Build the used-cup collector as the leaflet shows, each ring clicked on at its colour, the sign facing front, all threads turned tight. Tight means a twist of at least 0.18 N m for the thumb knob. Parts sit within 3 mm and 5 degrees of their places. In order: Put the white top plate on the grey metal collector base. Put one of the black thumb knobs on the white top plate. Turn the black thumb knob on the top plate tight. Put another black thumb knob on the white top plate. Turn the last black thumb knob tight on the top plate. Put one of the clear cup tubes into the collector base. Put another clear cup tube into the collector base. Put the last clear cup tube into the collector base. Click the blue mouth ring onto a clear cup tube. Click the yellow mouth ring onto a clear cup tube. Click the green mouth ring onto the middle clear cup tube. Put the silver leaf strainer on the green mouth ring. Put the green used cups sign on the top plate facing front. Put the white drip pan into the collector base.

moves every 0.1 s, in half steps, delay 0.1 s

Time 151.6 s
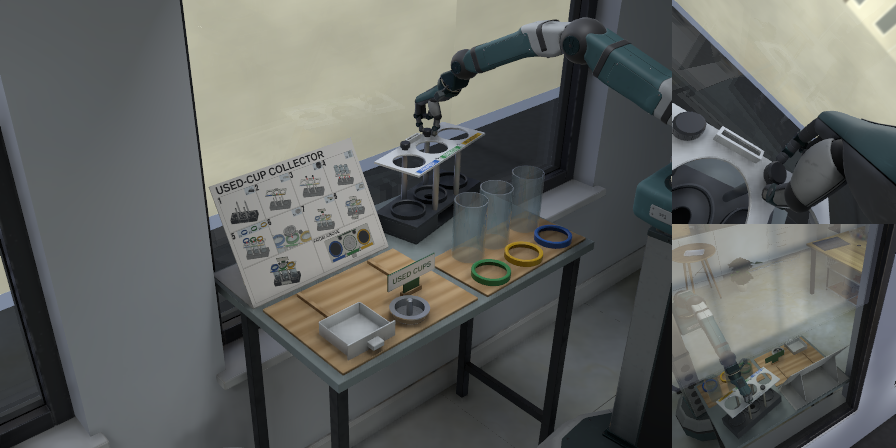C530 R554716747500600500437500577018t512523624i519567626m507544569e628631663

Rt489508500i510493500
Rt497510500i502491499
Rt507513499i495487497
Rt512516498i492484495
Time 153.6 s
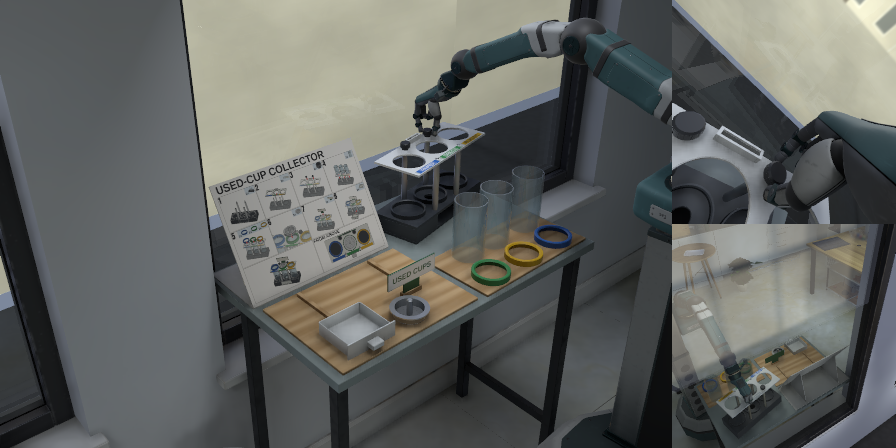C530 R554716747500600500437500577016t506524625i524565626m507544569e628631663

Rt493509499i506492499
Rt504512499i498488498
Rt511515498i492485495
Rt512515498i491484495
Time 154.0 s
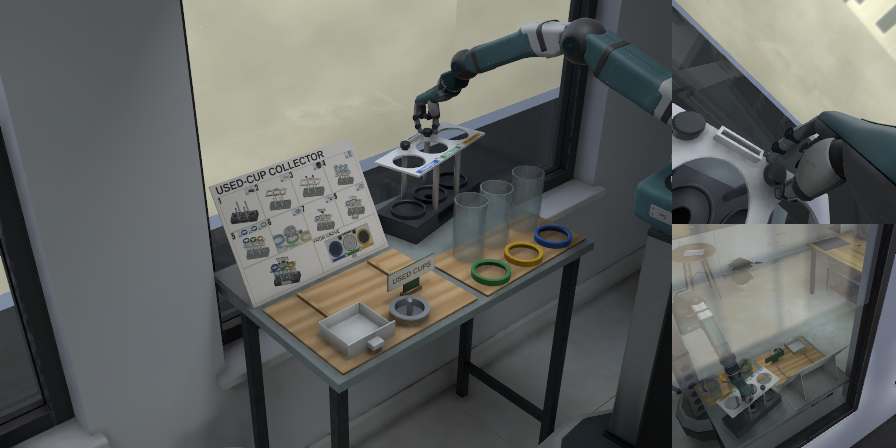C530 R554716747500600500437500577003t501533624i530557625m507544569e628631663

Rt514510499i493488495
hold
Rt514511497i494487494
Rt514512496
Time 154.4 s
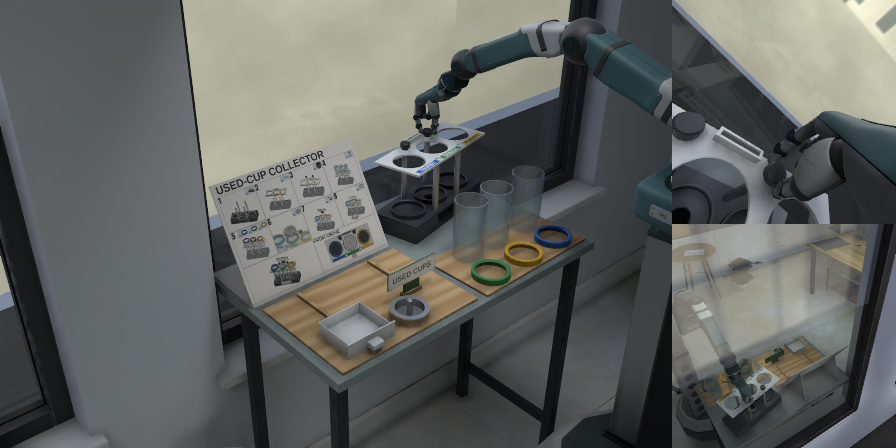C530 R554716747500600500437500577005t504532625i527558626m507544569e628631663

Rt514513496i494486494
Rt514515495i494485493
Rt514516495
Ri497484494
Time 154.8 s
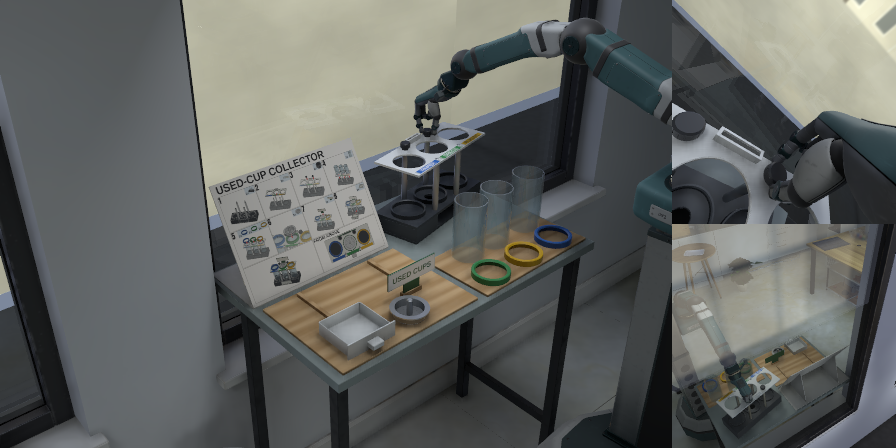C530 R554716747500600500436500577010t508528624i518561626m507544569e628631663

Ri500484495
Rt506498500i498503500
Rt506495500i499505500
Rt504496500i501505500
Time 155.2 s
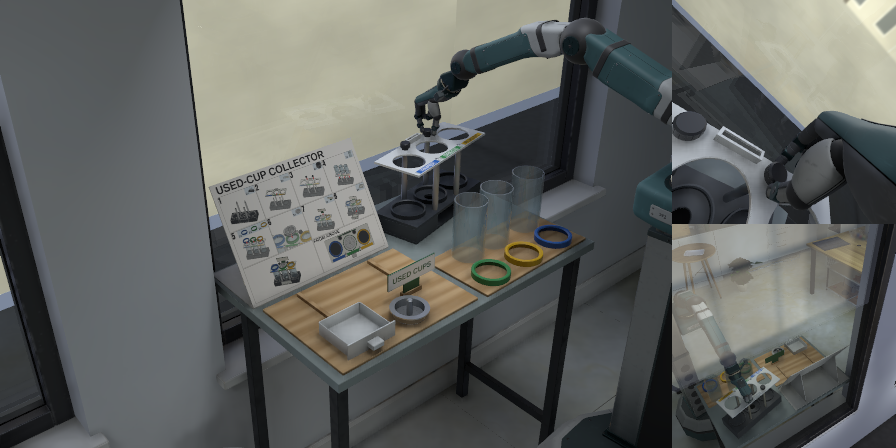C530 R554716746500600500436500577015t513525625i516564626m507544569e628631663

Rt495499500i506502500
Rt488503500i512497500
Rt485507500i513494500
Rt490508500i509492500
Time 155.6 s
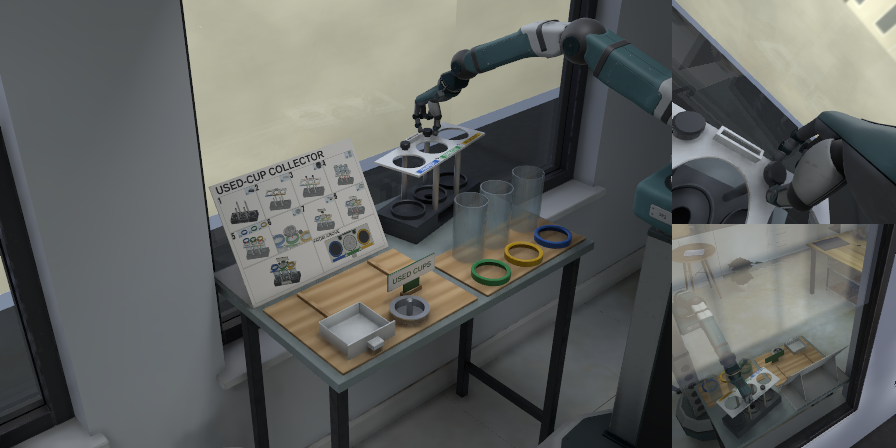C530 R554716747500600500437500577015t506525625i525565626m507544569e628631663

Rt500510499i501490498
Rt509514499i494486496
Rt513516498i491484494
Rt514510499i492487495
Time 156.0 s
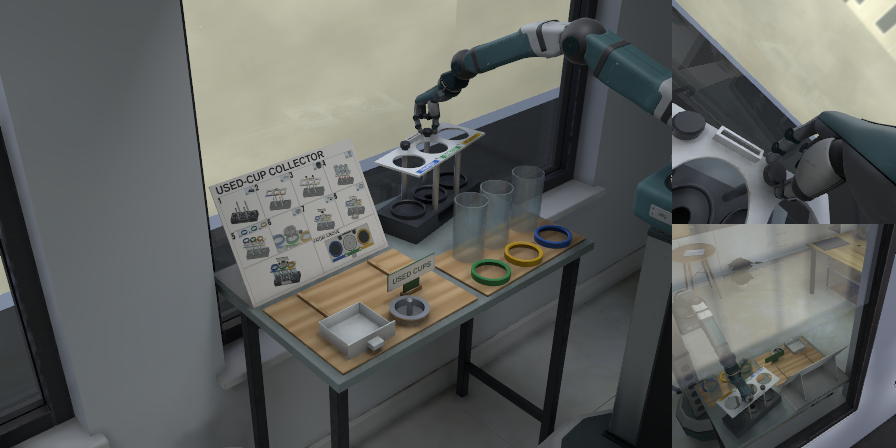C530 R554716747500600500437500577002t502534625i529557625m507544569e628631663

Ri493488495
Rt514510498
Rt515512497i494487494
Rt516512496i494487494
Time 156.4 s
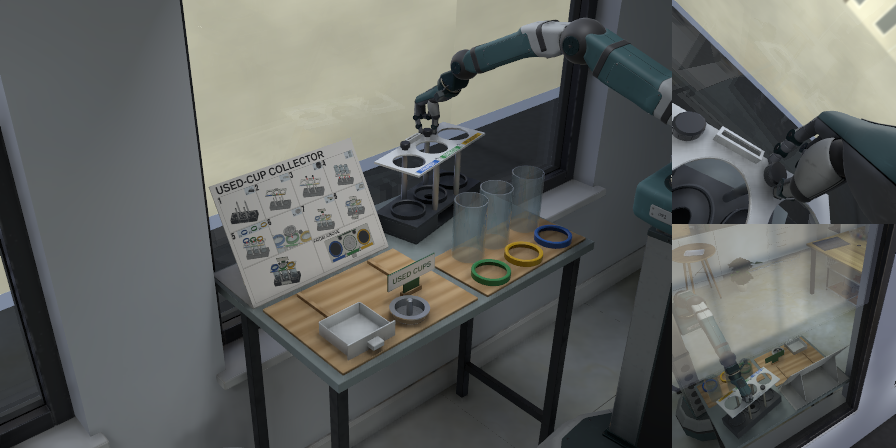C530 R554716747500600500436500577004t503532624i526558626m507544569e628631663

Rt516513496i494487494
Ri494486494
Rt517515496
hold
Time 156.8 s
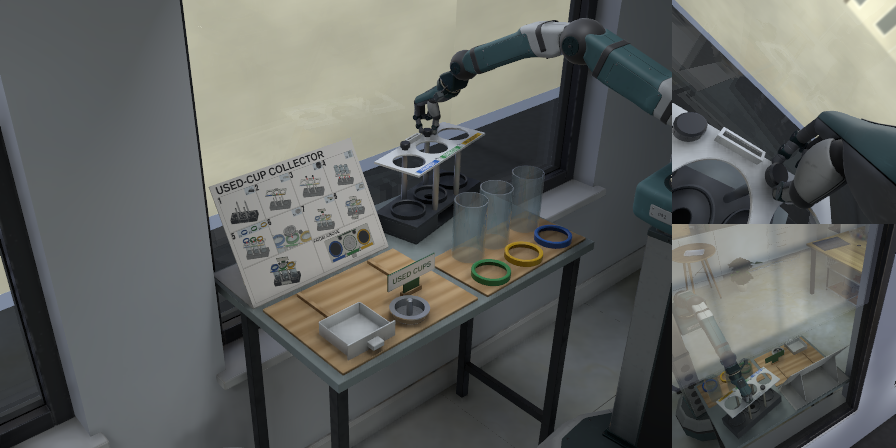C530 R554716746500600500436500577008t503530624i519560625m507544569e627631663

Rt512497501i497503500
Rt512495501i498506500
R504498499498502500500t509494501i499506500
Rt500498500i504503500
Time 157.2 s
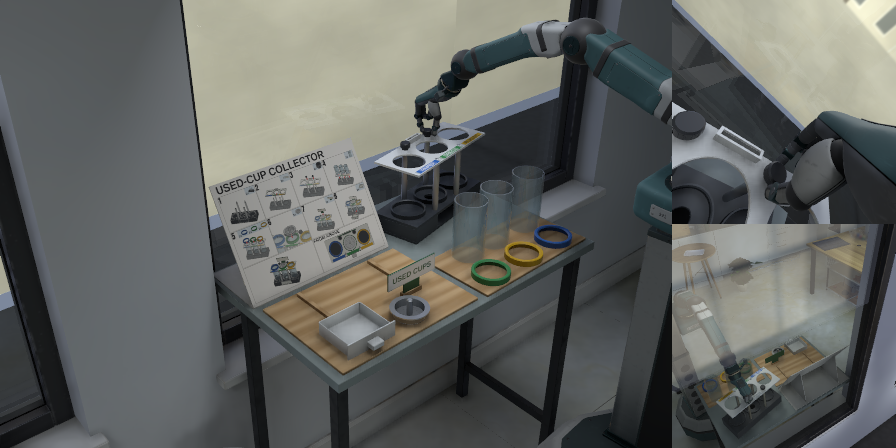C530 R554716746500600499437501577016t514524625i516566625m507544569e628631663

Rt491501500i510499500
Rt486505500i513495500
Rt487507500i511493500
Rt495509499i504491499
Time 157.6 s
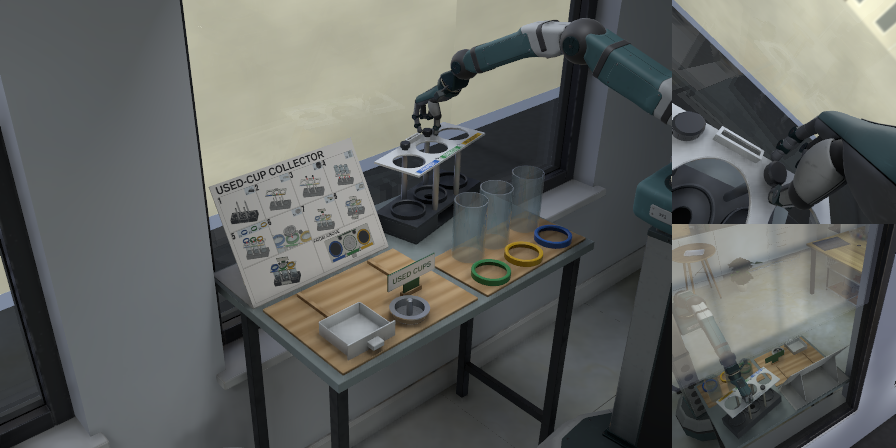C530 R554716746500600499437501578012t501527625i529563626m507544569e628631663

Rt506513499i497488497
Rt512516498i492484495
Rt514510499i492487496
Rt514510499
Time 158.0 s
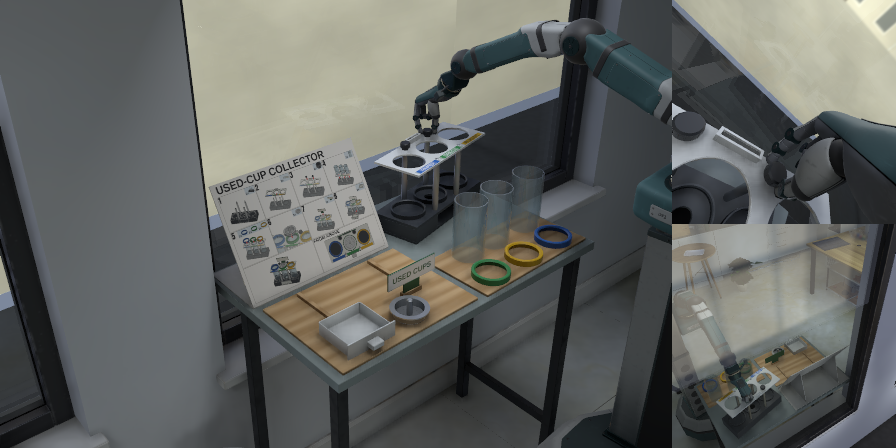C530 R554716747500600499437501578002t502534624i529557625m507544569e628631663

Ri493487495
Rt515511497i494487494
Ri493486494
Rt516513496i494486493
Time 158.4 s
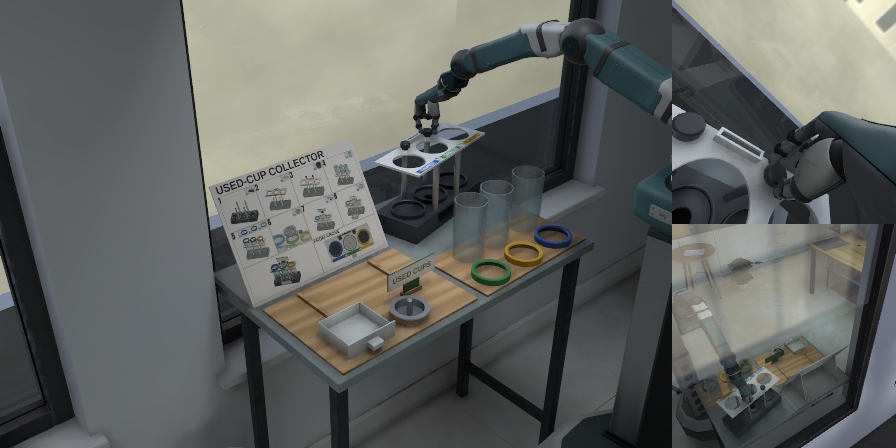C530 R554716747500600499437501578005t502532624i525559626m507544569e628631663

Rt517513496i495486494
Rt517514496i496485494
Rt517515496
Rt513515496i499485494
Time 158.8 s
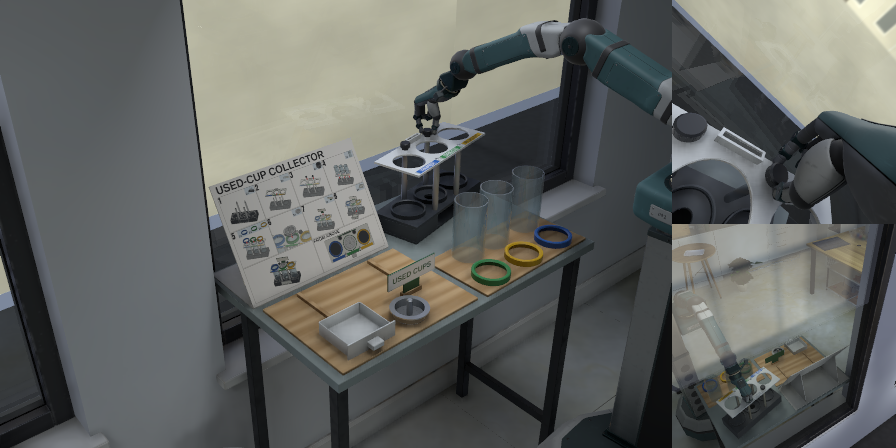C530 R553716746500600499437501577009t503529623i518561625m507544569e627631663

Rt512508499i499492497
Rt512498500i498502499
Rt512494501i498506500
hold
